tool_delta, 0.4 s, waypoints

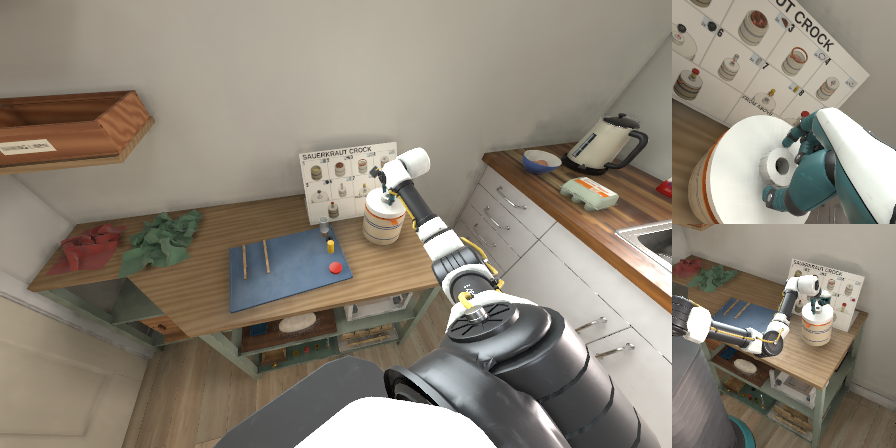R 188 539 655, 3 100 0, -13 1 99, 35, tips 15 12 124, 15 81 125, 6 43 74, -10 40 66, -21 39 59. Base. Head -32 46. Camera 1535, 0 72 69, 100 0 0

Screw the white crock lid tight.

R501500499497501429485t500508500i501490500m500500500r500500500l500500500 B500500500
